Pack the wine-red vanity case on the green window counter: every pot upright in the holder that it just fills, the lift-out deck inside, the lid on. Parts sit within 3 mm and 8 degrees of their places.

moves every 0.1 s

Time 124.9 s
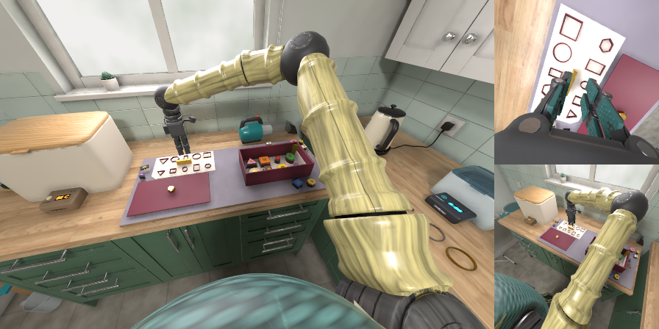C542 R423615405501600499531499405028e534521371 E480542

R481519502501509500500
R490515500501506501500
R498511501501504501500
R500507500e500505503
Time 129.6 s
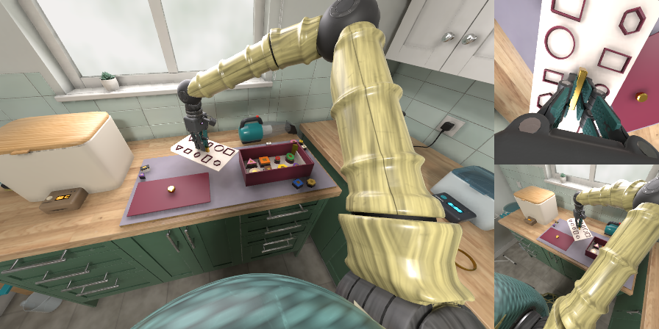C542 R448609405500600500449500414012e551506364 E480542

R521499498500518500500e514491494
R520499498500518500500e513490493
R520499498500518499500e512491492
R521498499500518499500e512490492
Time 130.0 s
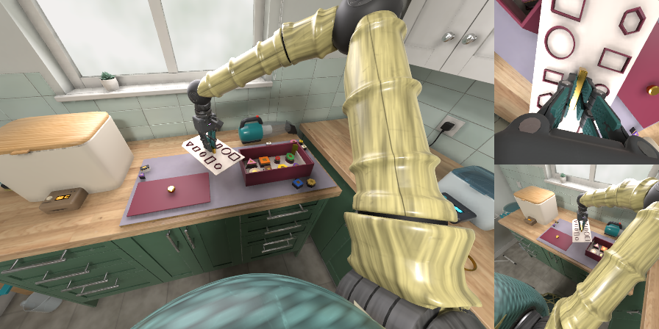C542 R456609404500600500429500429012e557502361 E480542

R521499498499518500500
R520498498500518500500
R519499498500518500500
R519498499500518500500
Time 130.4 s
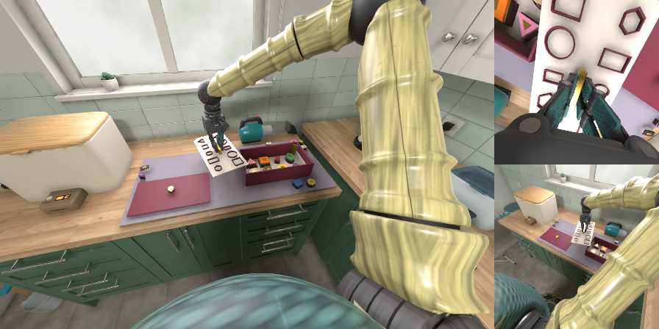C542 R466609404500600500411500454012e562497357 E480542

R520499498500518499500e511492492
R521499498500518499500e511492492
R520499498500518500500
R519499498500518500500
